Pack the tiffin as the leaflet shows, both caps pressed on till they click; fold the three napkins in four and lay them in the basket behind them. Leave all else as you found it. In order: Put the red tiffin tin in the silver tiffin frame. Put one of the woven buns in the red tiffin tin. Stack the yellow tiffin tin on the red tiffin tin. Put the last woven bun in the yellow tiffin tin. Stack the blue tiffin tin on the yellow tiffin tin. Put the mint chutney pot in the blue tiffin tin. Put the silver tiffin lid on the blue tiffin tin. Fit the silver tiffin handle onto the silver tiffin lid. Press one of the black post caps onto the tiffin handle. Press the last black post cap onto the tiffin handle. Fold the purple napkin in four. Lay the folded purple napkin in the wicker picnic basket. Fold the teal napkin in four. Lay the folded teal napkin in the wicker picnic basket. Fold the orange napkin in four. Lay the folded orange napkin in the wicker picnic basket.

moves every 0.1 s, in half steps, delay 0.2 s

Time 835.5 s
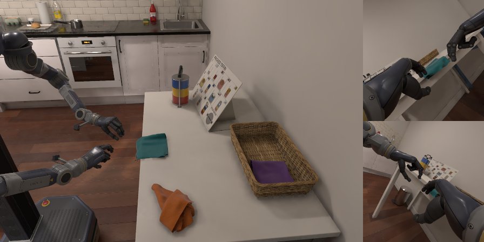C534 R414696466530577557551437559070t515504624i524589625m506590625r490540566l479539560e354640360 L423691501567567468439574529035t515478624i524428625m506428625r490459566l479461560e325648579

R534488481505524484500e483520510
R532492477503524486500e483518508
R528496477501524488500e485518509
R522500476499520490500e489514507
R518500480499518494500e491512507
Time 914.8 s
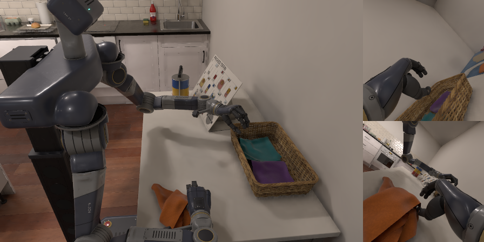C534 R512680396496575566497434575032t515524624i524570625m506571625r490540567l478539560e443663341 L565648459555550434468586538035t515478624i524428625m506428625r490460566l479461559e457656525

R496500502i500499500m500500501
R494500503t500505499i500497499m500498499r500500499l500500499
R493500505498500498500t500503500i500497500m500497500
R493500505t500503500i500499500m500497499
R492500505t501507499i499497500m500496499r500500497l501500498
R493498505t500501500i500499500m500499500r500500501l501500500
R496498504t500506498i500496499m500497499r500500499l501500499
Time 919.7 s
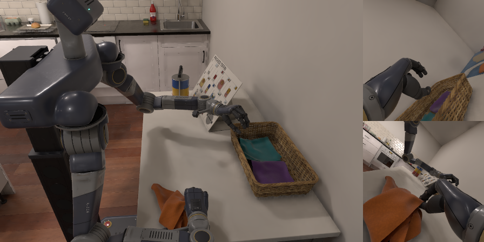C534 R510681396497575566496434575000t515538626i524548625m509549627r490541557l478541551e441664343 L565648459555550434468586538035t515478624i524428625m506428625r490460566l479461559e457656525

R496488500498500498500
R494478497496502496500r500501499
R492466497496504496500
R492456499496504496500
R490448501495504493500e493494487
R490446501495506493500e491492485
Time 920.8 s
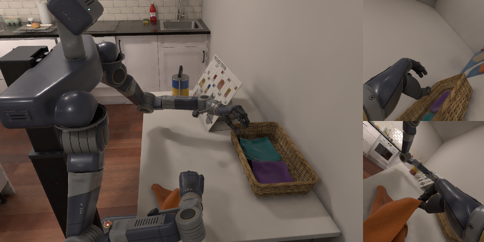C534 R508663395509580559496441581000t515538626i524548625m508549627r490543556l478542551e437663341 L565648459555550434468586538035t515478624i524428625m506428625r490460566l479461559e457656525

R494446503493508489500e504486480
R495446506493508489500e508482475
R499446508493510489500e514480473
R501446510493510489500
R505448512493508489500
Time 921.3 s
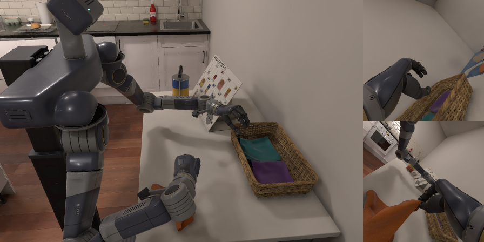C534 R507648396521583551498448585000t515538626i524548625m508549627r490543556l478542551e438659336 L565648459555550434468586538035t515478624i524428625m506428625r490460566l479461559e457656525

R507450513495508490500
R511450515495508490500
R513450515495508490500
R513452515495508490500
R513452517495508490500e539456469
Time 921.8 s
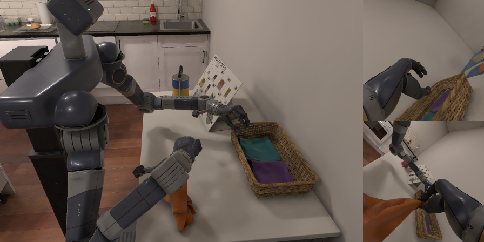C534 R510634399533584544500454589000t515538626i524548625m508549627r490543556l478542551e445653328 L565648459555550434468586538035t515478624i524428625m506428625r490460566l479461559e457656525

R513452517495508490500
R513452515493508489500
R515452515493508489500
R515452517495508490500
R517452518495508490500
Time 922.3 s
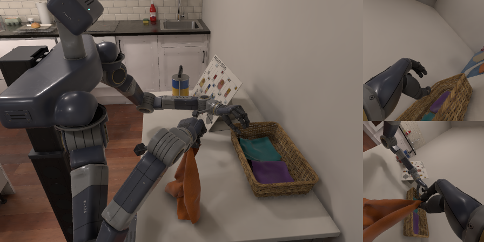C534 R515621403544583536503459591000t515538626i524548625m508549627r490543556l478542551e456641320 L565648459555550434468586538035t515478624i524428625m506428625r490460566l479461559e457656525

R517452516495508490500
R519454516497506490500e539444491
R521456516497506492500
R523456514497508494500
R525456514499508494500
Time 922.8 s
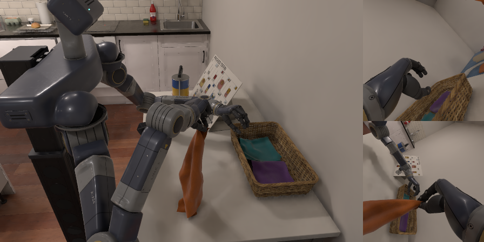C534 R520608407553580528506463593000t515538626i524548625m508549627r490543556l478542551e468626317 L565648459555550434468586538035t515478624i524428625m506428625r490460566l479461559e457656525

R525456514499506492500
R525456514497506492500
R525456516497508492500
R523456516497508492500e525444508
R525456514497506492500
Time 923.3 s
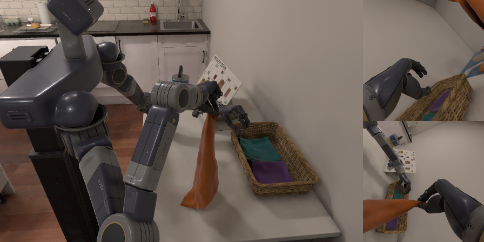C534 R528596411560577522510466593000t515538626i524548625m508549627r490543556l478542551e478612317 L565648459555550434468586538035t515478624i524428625m506428625r490460566l479461559e457656525

R525456514497506494500
R525456514497508494500
R523458514497508492500
R521460514497506492500
R519464512499504494500
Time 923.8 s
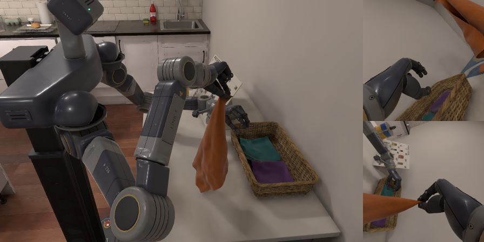C534 R536584415566574515514468594000t515538626i524548625m508549627r490543556l478542551e486598321 L565648459555550434468586538035t515478624i524428625m506428625r490460566l479461559e457656525

R513474507498504496500
R508484505
R502492502
R498498500500500498500
hold
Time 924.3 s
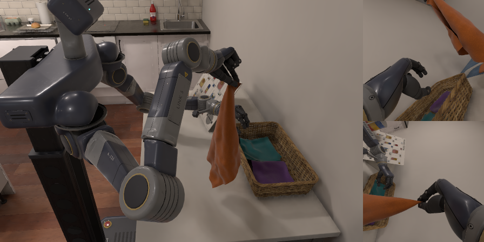C534 R541576417570571511517469594000t514538626i524548625m508549627r490543556l478542551e490590325 L565648459555550434468586538035t515478624i524428625m506428625r490460566l479461559e457656525

hold
R498498500
hold
hold
hold
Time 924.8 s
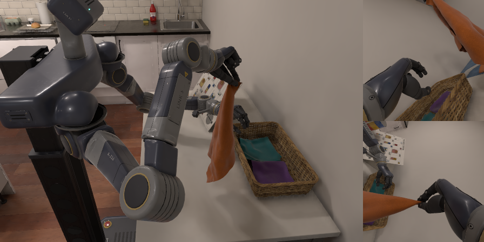C534 R541576417570570511516469594000t514538626i524548625m508549627r490543556l478542551e490591325 L565648459555550434468586538035t515478624i524428625m506428625r490460566l479461559e457656525

hold
hold
hold
hold
hold
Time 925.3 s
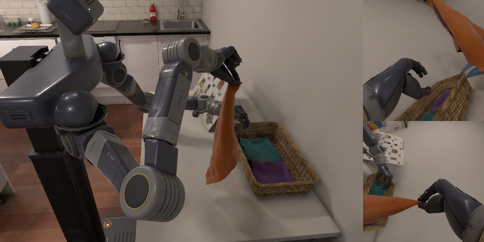C534 R541576417570570511516469594000t514538626i524548625m508549627r490543556l478542551e490591325 L565648459555550434468586538035t515478624i524428625m506428625r490460566l479461559e457656525

hold
hold
hold
hold
hold
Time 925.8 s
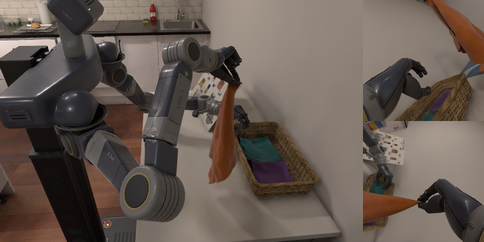C534 R541576417570570511516469594000t514538626i524548625m508549627r490543556l478542551e490591325 L565648459555550434468586538035t515478624i524428625m506428625r490460566l479461559e457656525

hold
hold
hold
hold
hold
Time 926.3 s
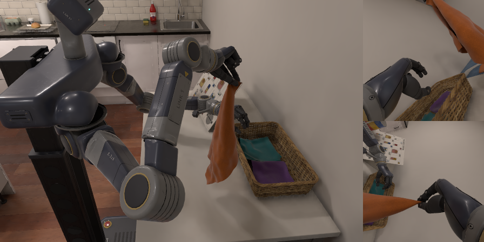C534 R541576417570570511516469594000t514538626i524548625m508549627r490543556l478542551e490591325 L565648459555550434468586538035t515478624i524428625m506428625r490460566l479461559e457656525

hold
hold
hold
hold
hold
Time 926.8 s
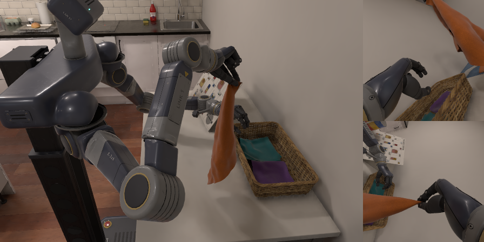C534 R541576417570570511516469594000t514538626i524548625m508549627r490543556l478542551e490591325 L565648459555550434468586538035t515478624i524428625m506428625r490460566l479461559e457656525

hold
hold
hold
hold
hold
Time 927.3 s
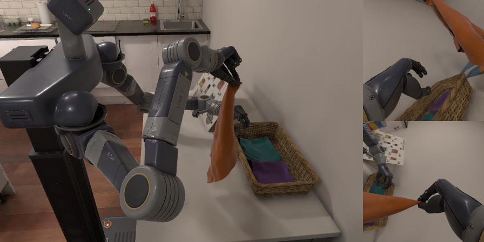C534 R541576417570570511516469594000t514538626i524548625m508549627r490543556l478542551e490591325 L565648459555550434468586538035t515478624i524428625m506428625r490460566l479461559e457656525

hold
hold
hold
hold
hold
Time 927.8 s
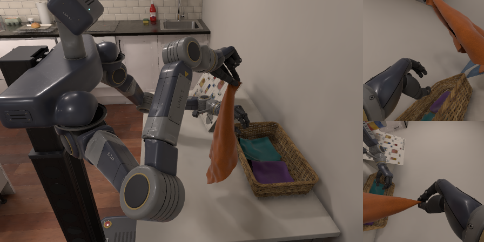C534 R541576417570570511516469594000t514538626i524548625m508549627r490543556l478542551e490591325 L565648459555550434468586538035t515478624i524428625m506428625r490460566l479461559e457656525

hold
hold
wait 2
Re506506505
Re522524520
Re528532525
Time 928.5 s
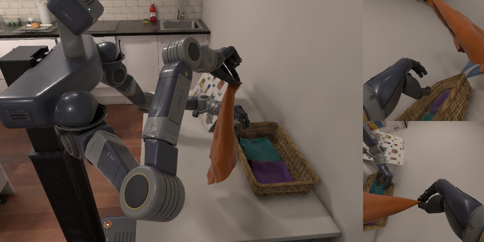C534 R541576417570570511516469594000t514538626i524548625m508549627r490543556l478542551e490591325 L565648459555550434468586538035t515478624i524428625m506428625r490460566l479461559e457656525

hold
hold
hold
hold
hold
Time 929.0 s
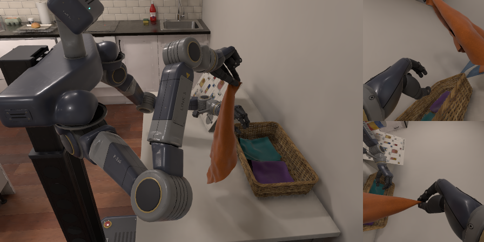C534 R541576417570570511516469594000t514538626i524548625m508549627r490543556l478542551e493595328 L565648459555550434468586538035t515478624i524428625m506428625r490460566l479461559e457656525

hold
B496501500
B488504500
B477507500
B467510500
B458513499
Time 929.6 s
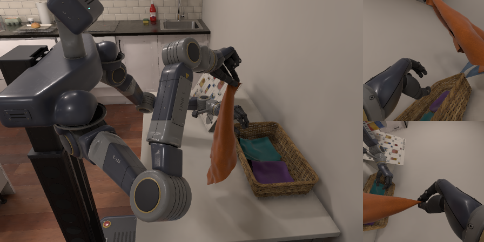C534 R540576417570571511516469594000t514538626i524548625m508549627r490543556l478542551e491595328 L564649459555551434467586538035t515478624i524428625m506428625r490460566l479461559e455656525

B451516499
B445517500
B441518500
B438519499
B437520499
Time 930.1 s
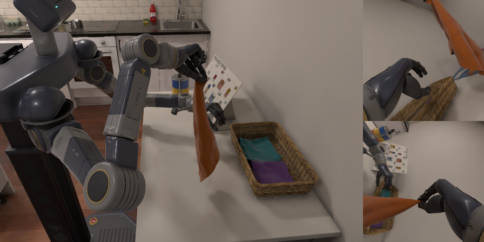C534 R515575423570570511516469594000t514538626i524548625m508549627r490543556l478542551e466595334 L538648465555550434468586538035t515478624i524428625m506428625r490460566l479461559e430656531

B437520500
B439520500
B443518499
B448516499
B455514500
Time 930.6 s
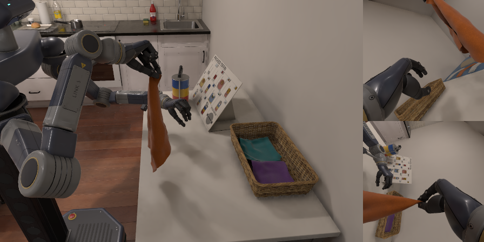C534 R479575431570570511517469594000t514538626i524548625m508549627r490543556l478542551e431595342 L503648472555550433468586538035t515478624i524428625m506428625r490460566l479461559e396656538

B463512500
B473509500
B483505500
B492502500
hold
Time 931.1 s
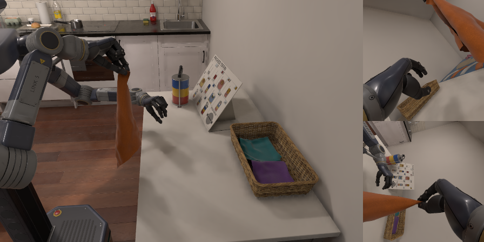C534 R456575436570570511517469594000t514538626i524548625m508549627r490543556l478542551e408595347 L480648478555550433468587538035t515478624i524428625m506428625r490460566l479461559e373656544

hold
hold
hold
hold
hold
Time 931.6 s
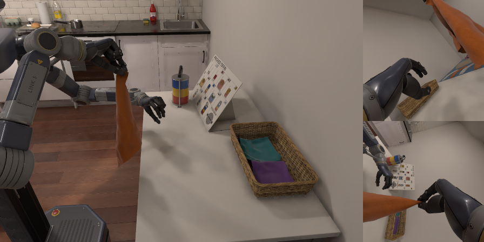C534 R455576436570571511517469594000t514538626i524548625m508549627r490543556l478542551e406595347 L479648478555550433468586539035t515478624i524428625m506428625r490460566l479461559e371656544

hold
hold
hold
R496498500
hold
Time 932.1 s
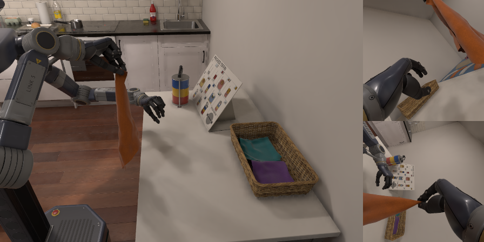C534 R455576436570570511517469594000t514538626i524548625m508549627r490543556l478542551e406595347 L478648478555550433468586539035t515478624i524428625m506428625r490460566l479461559e370656544

hold
hold
hold
hold
hold
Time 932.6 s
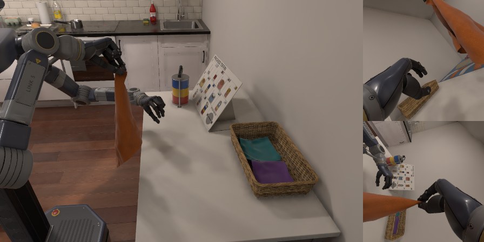C534 R454575436570570511517469594000t514538626i524548625m508549627r490543556l478542551e406595347 L478648478555550433468586539035t515478624i524428625m506428625r490460566l479461559e370656544

hold
hold
hold
hold
hold
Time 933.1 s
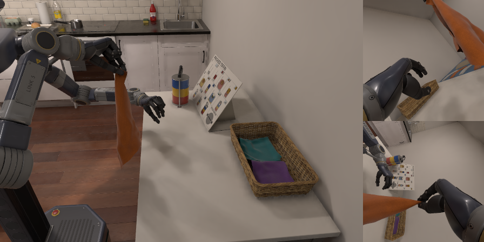C534 R454576436570570511517469594000t514538626i524548625m508549627r490543556l478542551e406595347 L478648478555550433468586539035t515478624i524428625m506428625r490460566l479461559e370656544

hold
hold
hold
hold
hold
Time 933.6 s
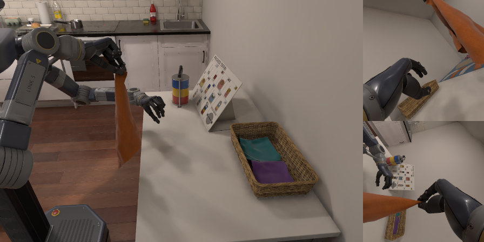C534 R454576436570570511517469594000t514538626i524548625m508549627r490543556l478542551e406595347 L478648478555550433468586539035t515478624i524428625m506428625r490460566l479461559e370656544

hold
hold
hold
hold
hold
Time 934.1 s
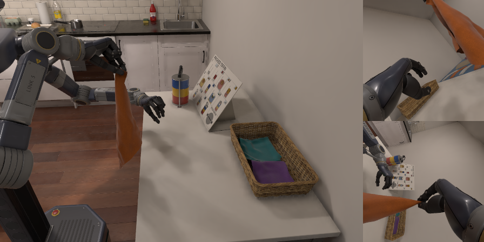C534 R454576436570570511517469594000t514538626i524548625m508549627r490543556l478542551e406595347 L478648478555550433468586539035t515478624i524428625m506428625r490460566l479461559e370656544

hold
hold
hold
hold
hold
